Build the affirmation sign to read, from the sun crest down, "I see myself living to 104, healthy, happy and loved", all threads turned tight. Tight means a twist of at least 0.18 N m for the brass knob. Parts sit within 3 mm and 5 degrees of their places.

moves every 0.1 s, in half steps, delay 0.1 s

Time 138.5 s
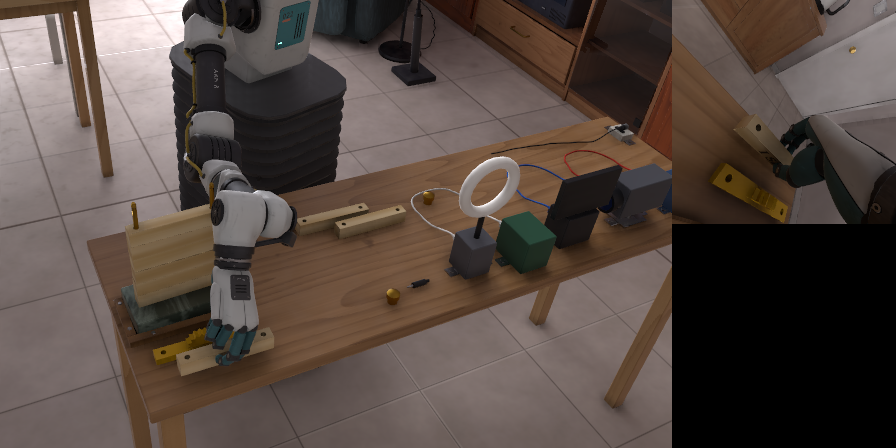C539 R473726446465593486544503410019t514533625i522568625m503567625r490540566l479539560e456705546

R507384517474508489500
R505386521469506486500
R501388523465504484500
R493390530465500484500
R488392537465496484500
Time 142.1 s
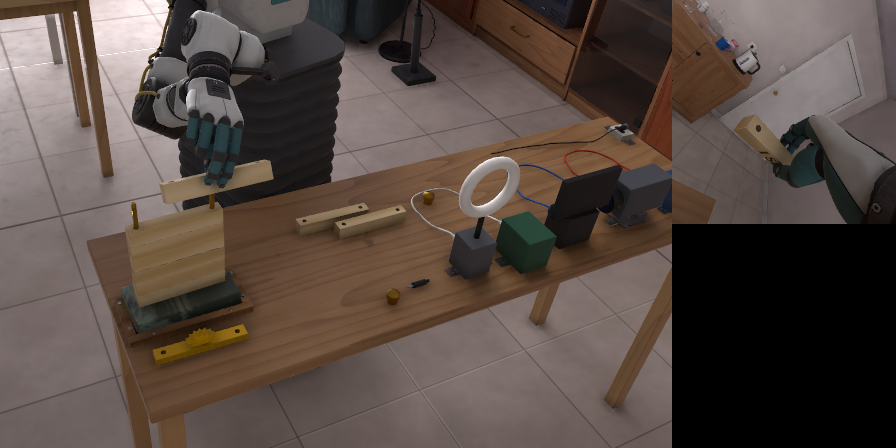C539 R468652461485584447542457420019t514533625i522567625m503567625r490540566l479539560e432679550

R442500560532496517500
R444512556533496519500
R451524547533496519500
R463534537534496517500
R472540528532496517500
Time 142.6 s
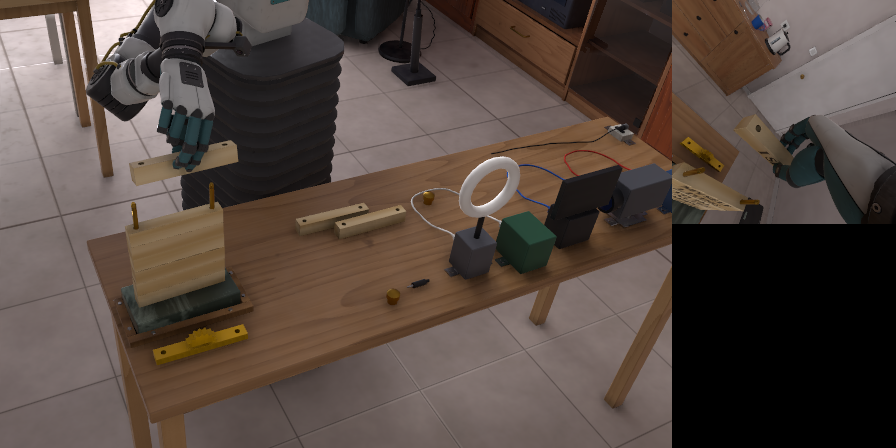C539 R453657476472592472549489414019t514533625i522567625m503567625r490540566l479539560e410668549

R483542520527496514500
R488538514519498512500
R494528508
R497518505504500502500
R501510503
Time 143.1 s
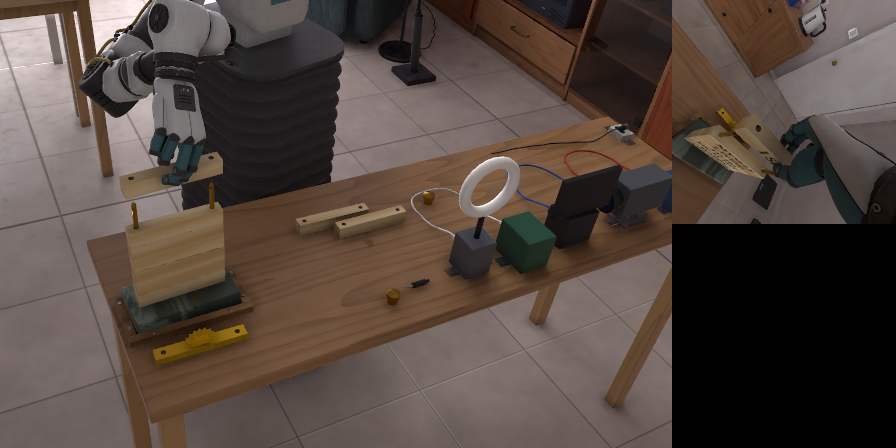C539 R449666480464592487551508414019t514533625i522567625m503567625r490540566l479539560e410669550

R501508503
hold
R501498503
hold
hold
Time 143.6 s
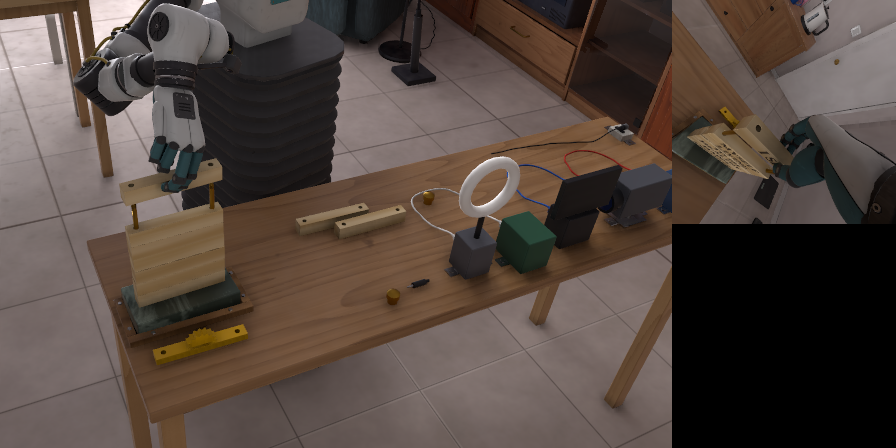C539 R449669480464592488551508414019t514533625i522567625m503567625r490540566l479539560e408669551

hold
hold
R504496502
hold
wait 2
R495496504494504499500
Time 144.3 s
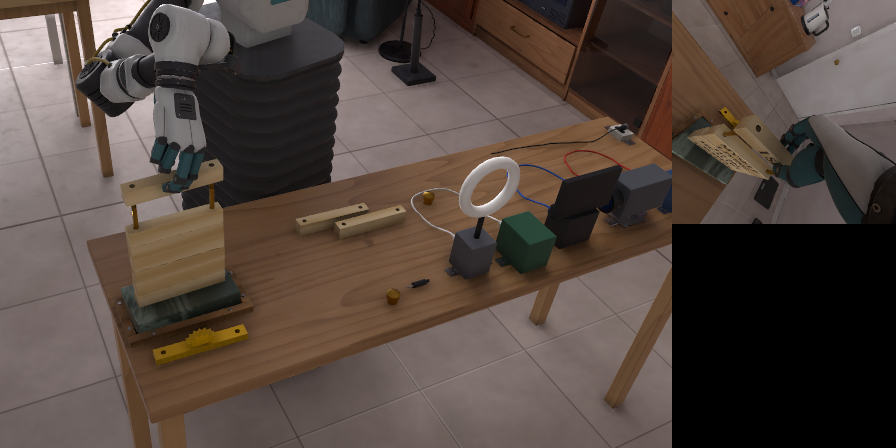C539 R449669480464592488551508415019t514533625i522567625m503567625r490540566l479539560e409669551

R494498511488506496500
R498500512
hold
R505504503
R504508500
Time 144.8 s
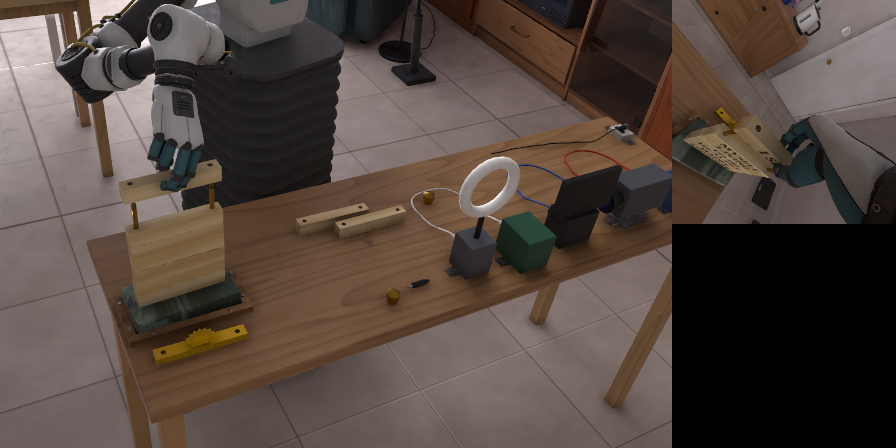C539 R448670481465592484549503413019t514533625i522567625m503567625r490540566l479539560e400664554

R502510501
R501508503
R501508503
R501508503
R503504504
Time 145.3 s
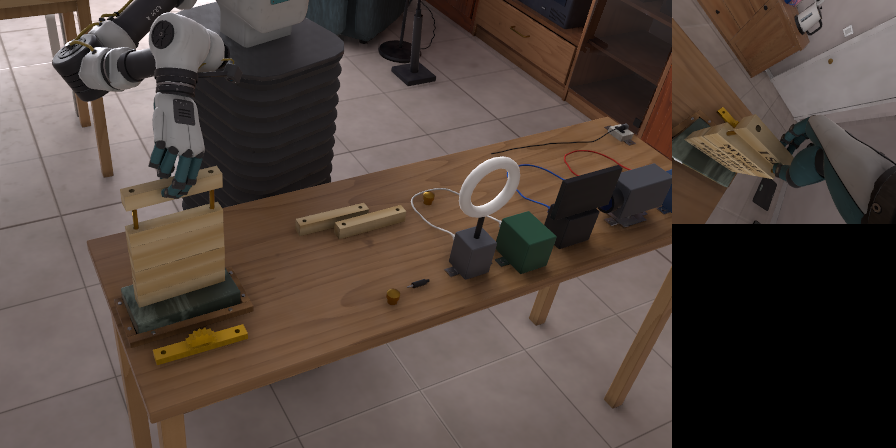C539 R448673481465592484549503413019t514533625i522567625m503567625r490540566l479539560e398664555

R505498503
R504496500
R501496498
R497496501
R497498505
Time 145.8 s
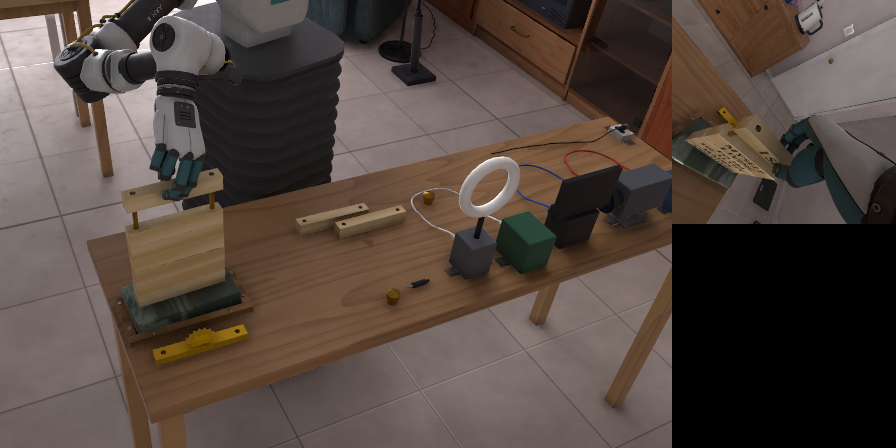C539 R448674481465592484549503413019t514533625i522567625m503567625r490540566l479539560e399665555

R500500504
R504502502
hold
hold
hold
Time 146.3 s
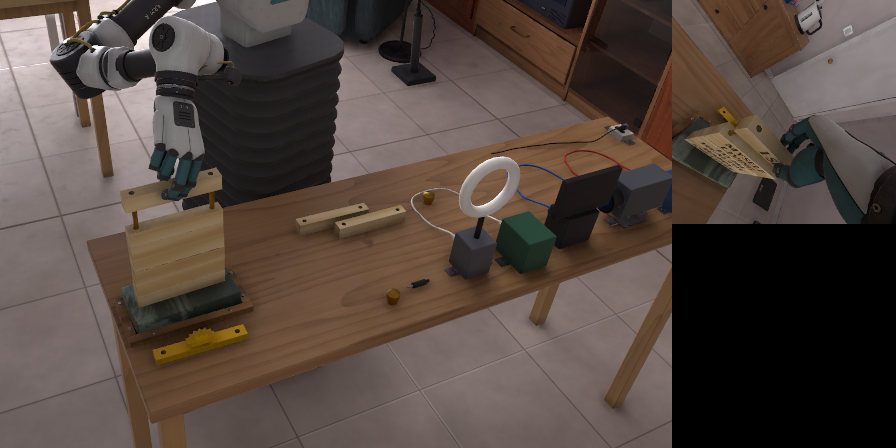C539 R448674481465592484549503413019t513533625i522567625m503567625r490540566l479539560e397663555

R504498502
R504496502
R505496503502500501500
R505494503
R504494500
R501496498
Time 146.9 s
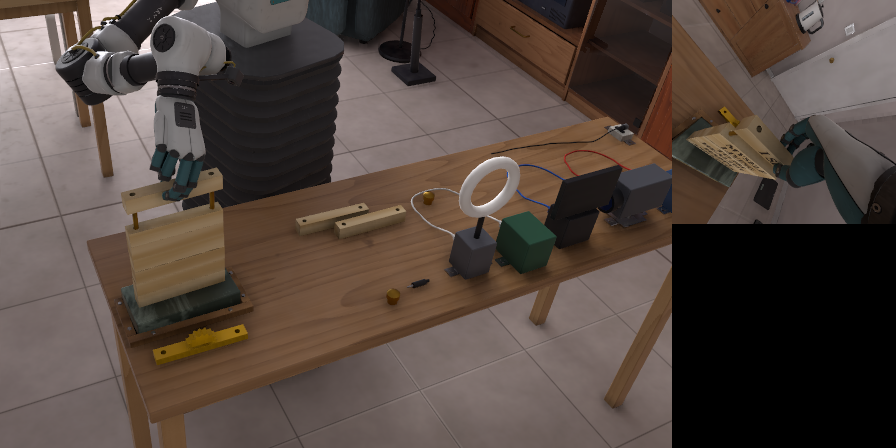C539 R449674481465592485549504413019t513533625i522567625m503567625r490540566l479539560e399666555

R499496502
R497496505
R500498504
R504500502
hold
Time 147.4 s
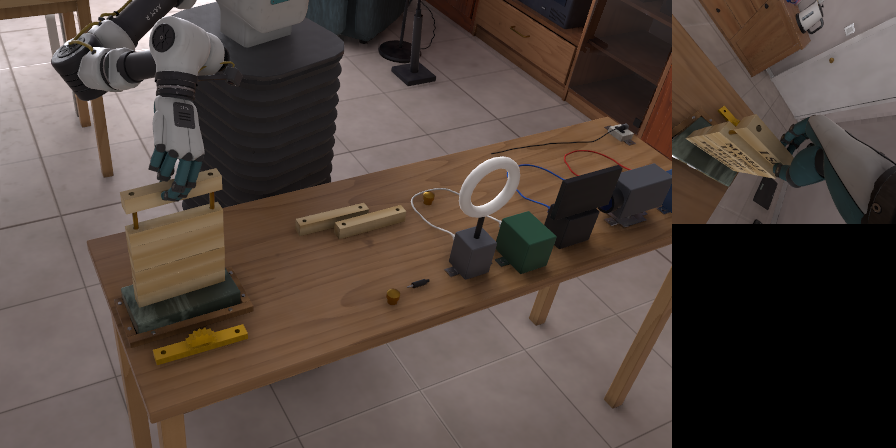C539 R448675481465592485549504413019t514533625i522567625m503567625r490540566l479539560e398664555

R504498502
hold
hold
hold
R501506503498500499500
R501520503
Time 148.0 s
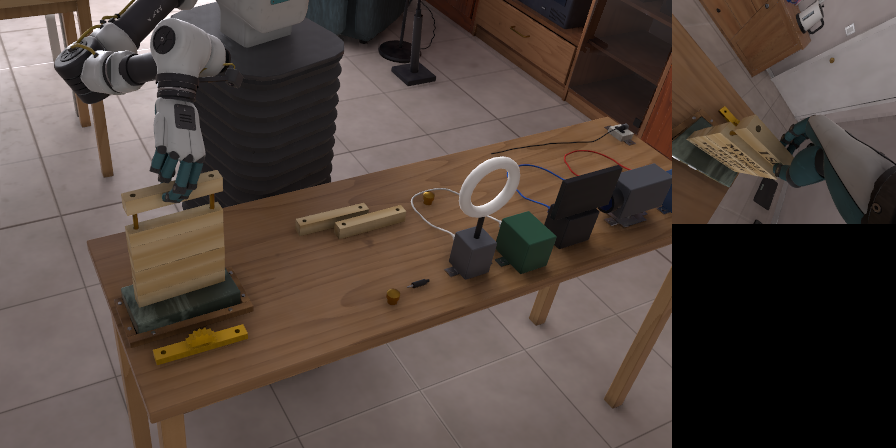C539 R448675481465592485549504413019t514533625i522567625m503567625r490540566l479539560e399665555

R501532503
R501538503
R502532501
R502520501
hold
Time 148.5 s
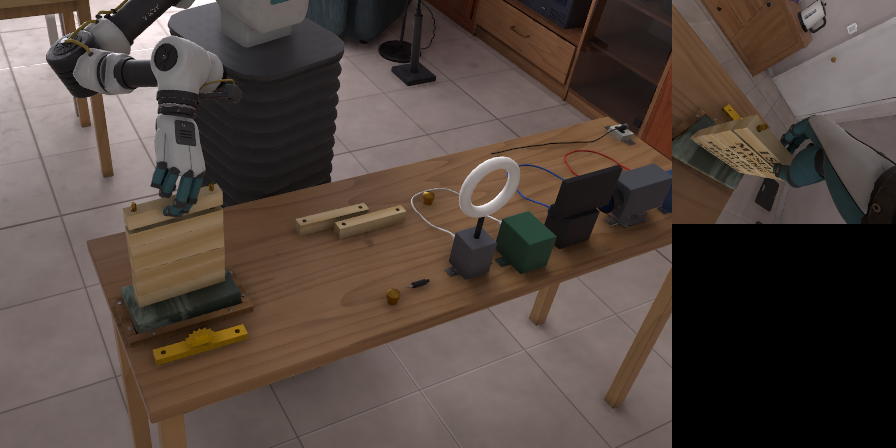C539 R448683481465592484549503413019t514533625i522567625m503567625r490540566l479539560e394664558

hold
hold
Rt500510497i500495499m500495498
R501494503t500504499i500498499m500498499
Rt500499500i500501500m500501500
Rt500497500i500503500m500503500
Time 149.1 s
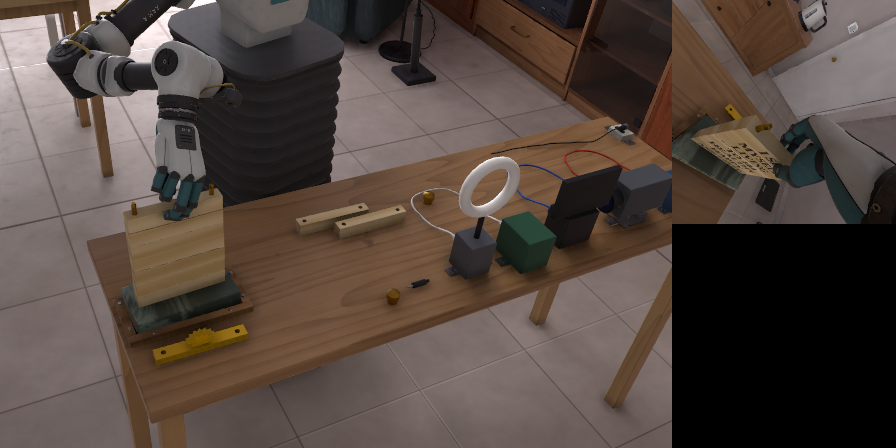C539 R448684481465592484549503413021t514532625i522568625m503568625r490540566l479539560e394665558

Rt500495500i500505500m500505500
Rt500486499i500509500m501509500
Rt501490499i501505500m502505500
Rt501494499i501500500m503500500
Ri501497500
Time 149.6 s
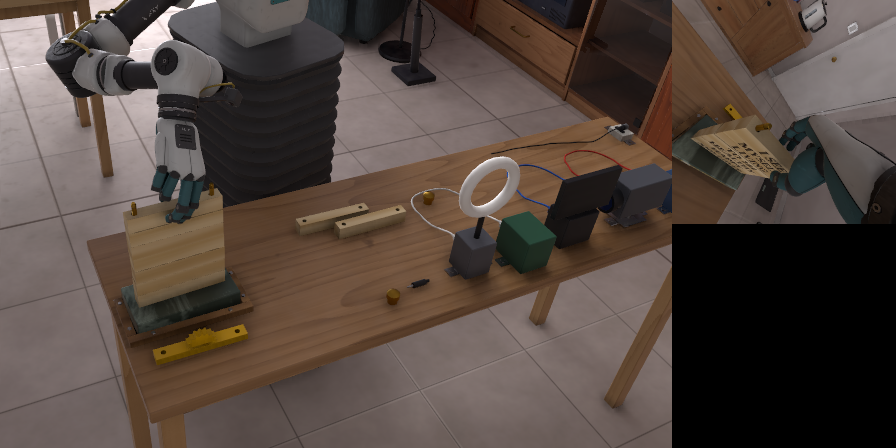C539 R448684481465592484549503413041t514520624i523576625m504576625r490540566l479539560e394664558

R502488501t501506500i501495500m501496501
R502474501t500505500i500495500m501496501
R505462494496500500500i500495500m500496500
R515458481490500502500t500499500i500499500m500499500
R526462466486502502500t501505499i500498499m500497499r500500499l500500499
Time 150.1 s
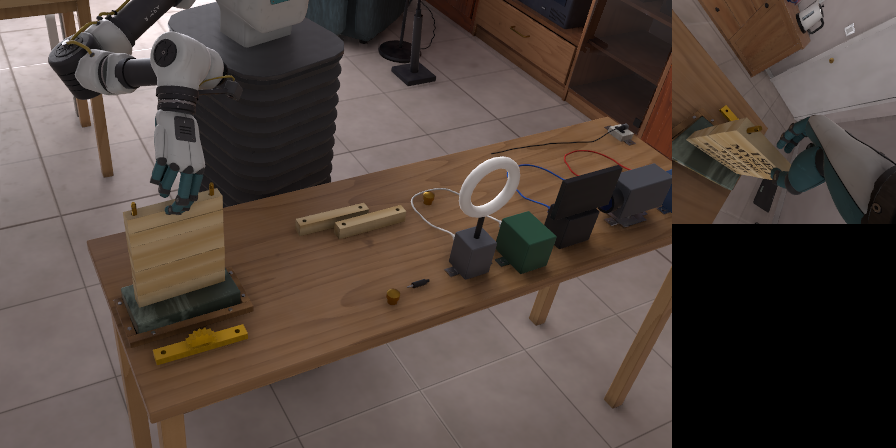C539 R449678479465592481549500413029t515525624i523569625m506570625r490540566l479539560e400668556

R538486448482502504500t500501500i500499500m500499500r499500500l500499500
R547510432477504506500t501507499i500496500m500496499r500500498l500500499
R543540425478506511500t501512497i499493499m500494498r500500497l501500497
R535558428483508516500t500501500i501500500m500499500r500500501l501500500
R527578440491508522500t499495501i500502500r500500502l500500501
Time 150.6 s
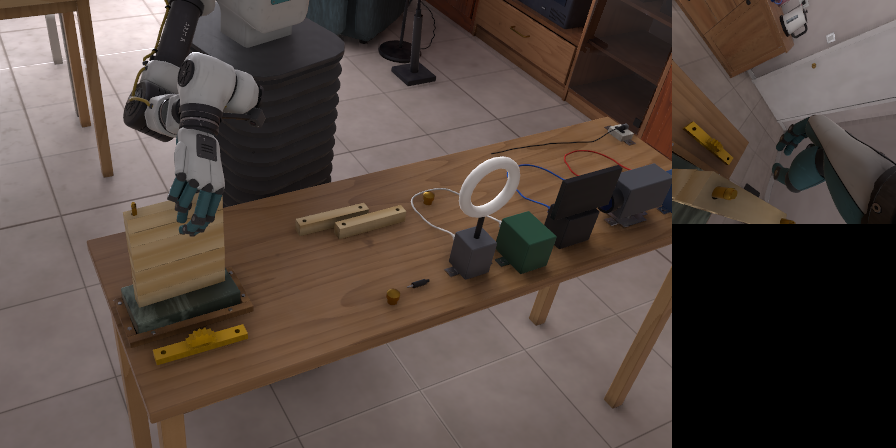C539 R458681464460587470546490412015t516534622i523564625m506565624r490540564l479539558e427685554

R521592455500506527500r500500502
R518602473508504529500
R515606488514502530500
R515604501517500529500
R513596509516498526500
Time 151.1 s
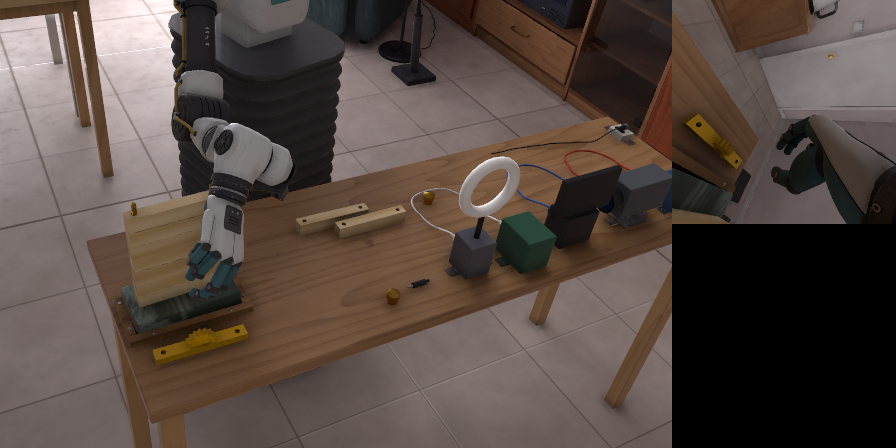C539 R463707455439576477543508410025t515527624i523567625m506567625r490540566l478539559e452690557

R511572510510498519500
R506550510508498511500
R502524505
R500508504
hold
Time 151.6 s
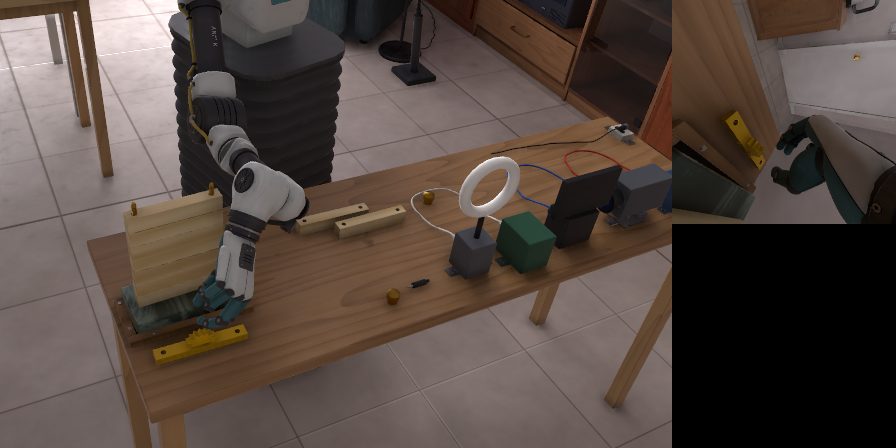C539 R464719457432571481543517411025t515527624i523567625m506567625r490540566l478539559e456690559

hold
hold
R500510500
R499524497
R498542499
R500548500
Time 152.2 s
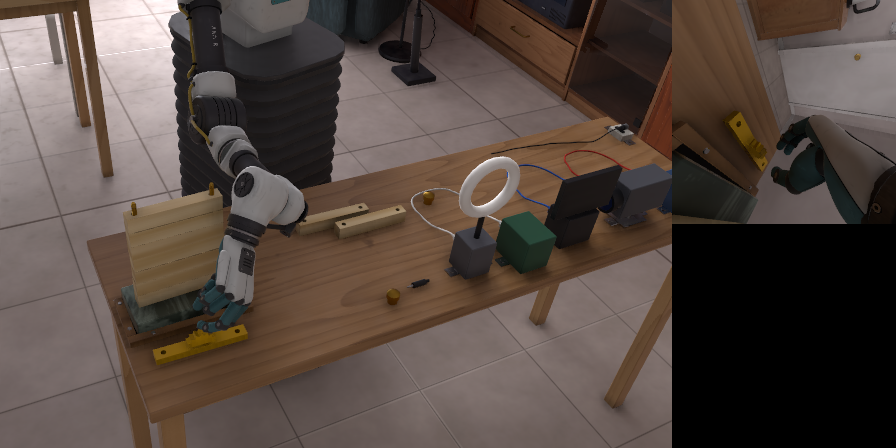C539 R464722456432571481543517412025t515527624i523567625m506567625r490540566l478539559e457691559

R499544502
R501530503499498502500
R500514504
hold
hold
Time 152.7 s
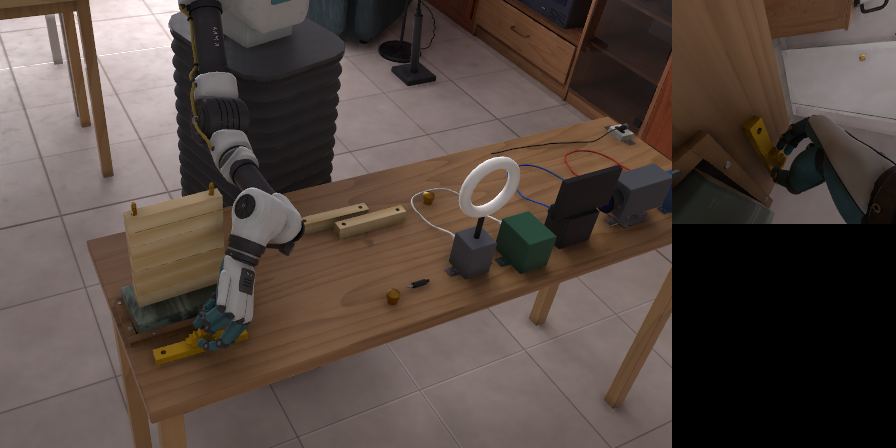C539 R464732456432571480544518412025t515527624i523567625m506567625r490540566l478539559e457691560

hold
Rt500506501i499497500m498496501
Rt500507500i499495499m498494498
Rt501508500m498493498
Rt502511498i499495499m499493497
Rt502511498i499496499m500494498
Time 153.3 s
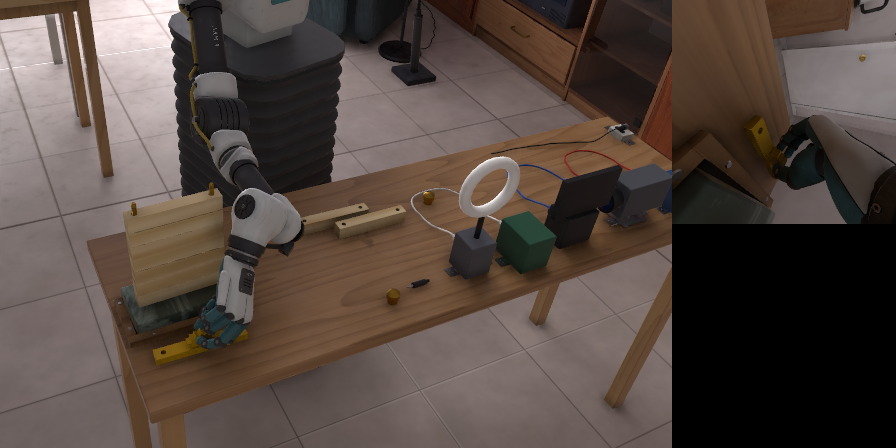C539 R464732456432571480544518412013t515534624i522562624m504561623r490540566l478539559e457691560

Rt501512498i499496500m500494498
Rt501514496m501494497
Rt500514496
Rt500515495i500494498
hold
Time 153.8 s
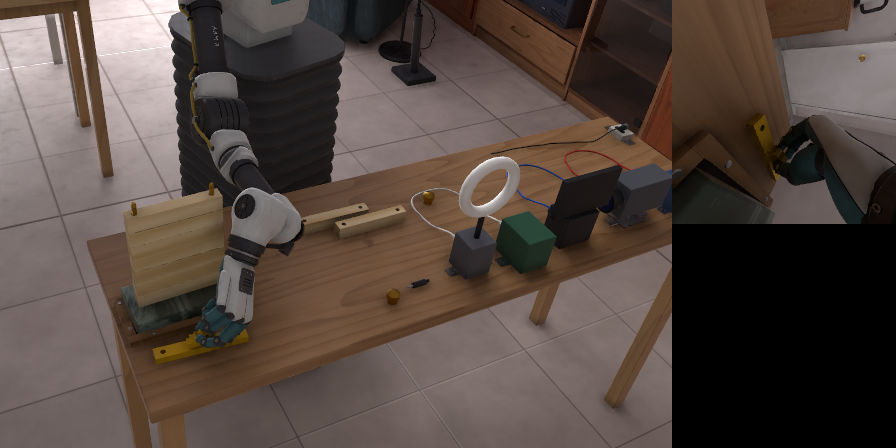C539 R464732456432571480544518412009t516537625i522563625m504560623r490540566l478539559e457691560

hold
hold
hold
hold
hold
R499480502
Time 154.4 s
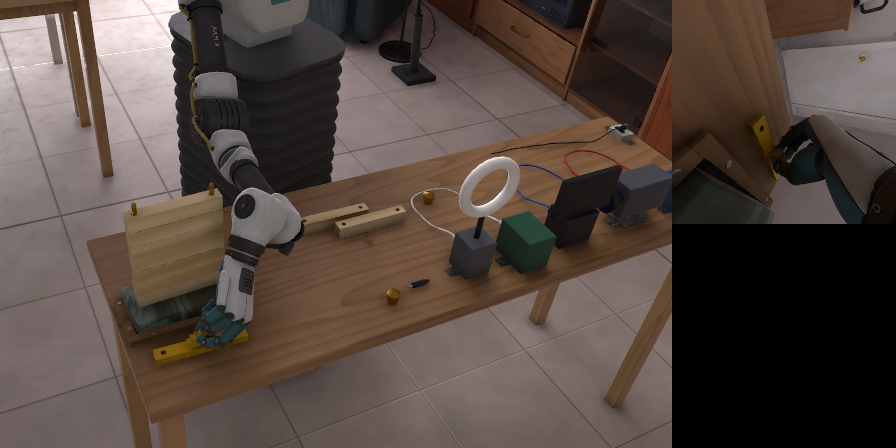C539 R464732456432571480544518412009t516537625i522563625m504560623r490540566l478539559e457691560

R501460503
R503428504495500497500
R506406505489502494500
R510394507480502490500
R515394510471502487500
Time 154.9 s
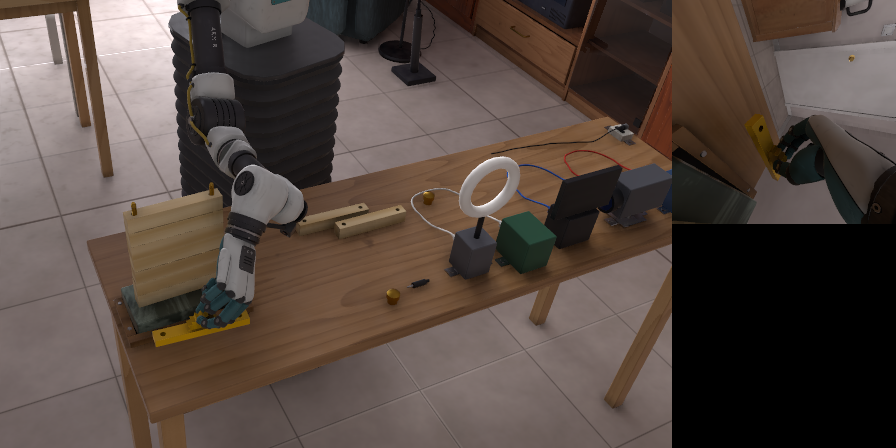C539 R465715456435572476544510411009t516537625i522563625m504560623r490540566l478539559e455692560

R519396515467498485500
R519392516466494483500
R510394521468490483500
R500402522472490485500
R496426521479494489500
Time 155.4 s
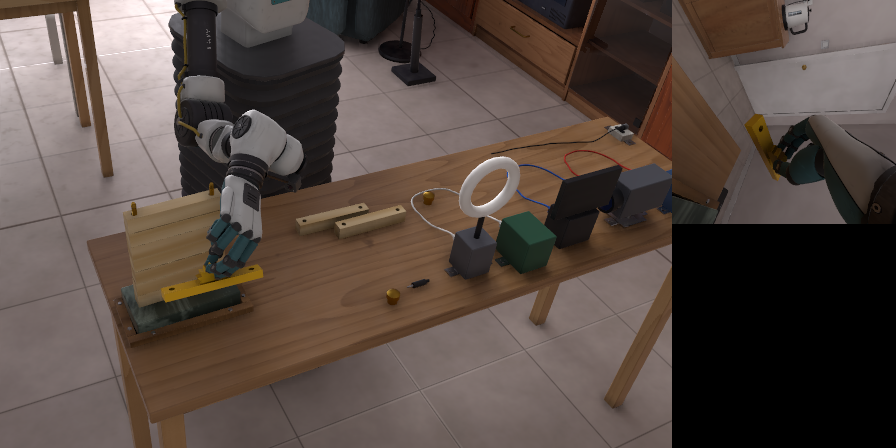C539 R468690459447570453548479415009t516537625i522563625m504560623r490540566l478539559e447696563

R494450515484498492500
R497476510
R498490504496500498500
hold
hold
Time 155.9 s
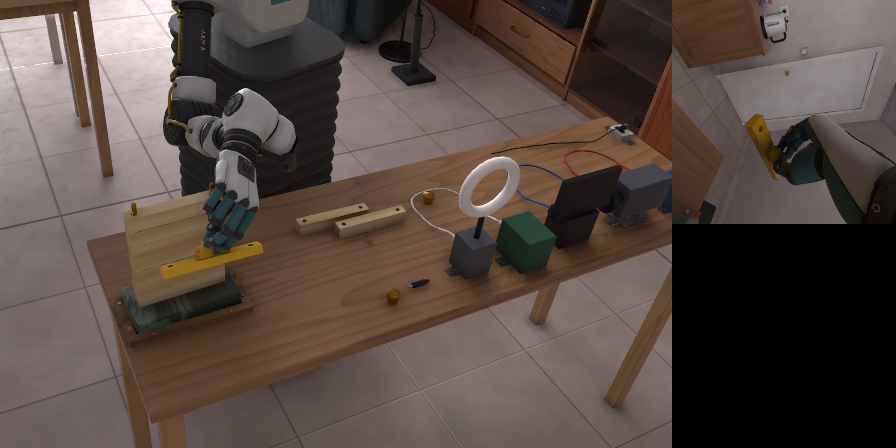C539 R468684460450569447547471417009t516537625i522563625m504560623r490540566l478539559e443696564

hold
R500490504
R500480504e500484500
R501466503e499468502
R501452503e501452503
R500444504e501448503
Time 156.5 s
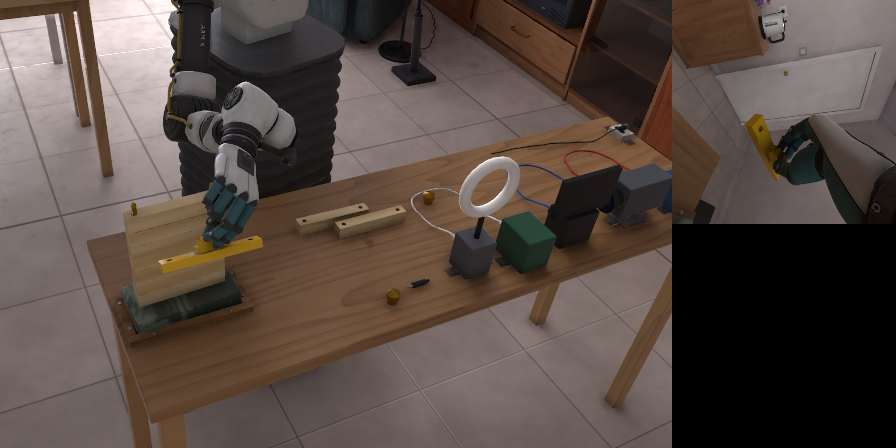C539 R468680460450569447547471417009t516537625i522563625m504560623r490540566l478539559e443694563

R500438504e503446499
R501446503e502448501
R502452501e501450503
R501456503e498452504
R501454503e498452504
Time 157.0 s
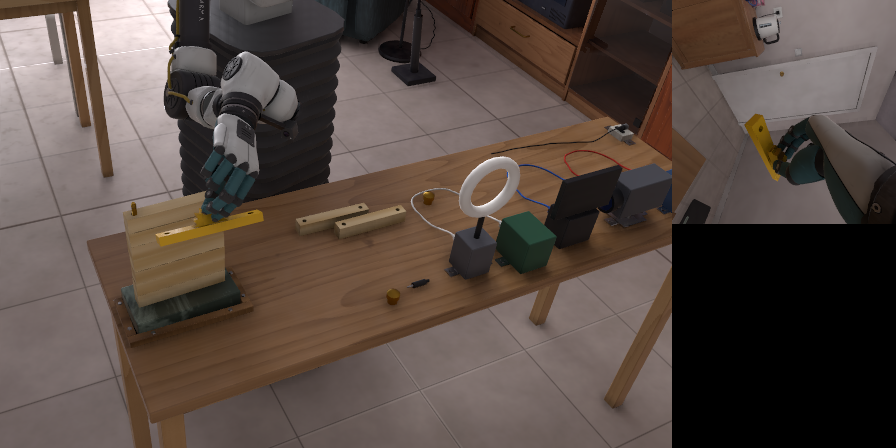C539 R468665460450569447547471417009t516537625i522563625m504560623r490540566l478539559e445678564

R500456504e498452504
R501452503e498452504
R501454503e496454503
R501454503e496454503
R500454504e496454503
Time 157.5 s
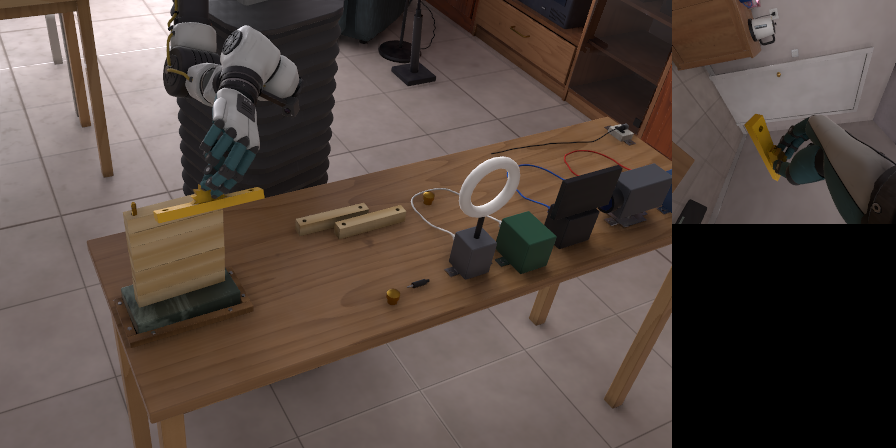C539 R468656460450569447547471417009t516537625i522563625m504560623r490540566l478539559e445669565

R500454504e496454503
R501460503e496456503
R501474503e495464504
hold
hold
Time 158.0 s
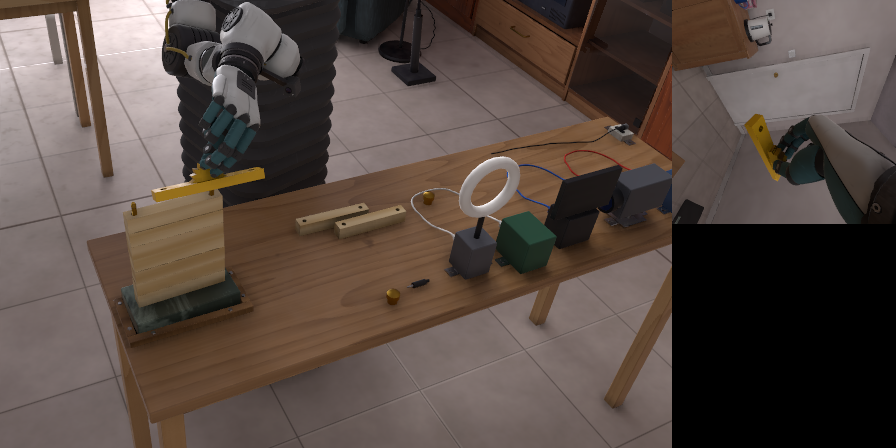C539 R468647460450569447547471417009t516537625i522563625m504560623r490540566l478539559e445657566

hold
hold
hold
R498492504
R494496512504500502500
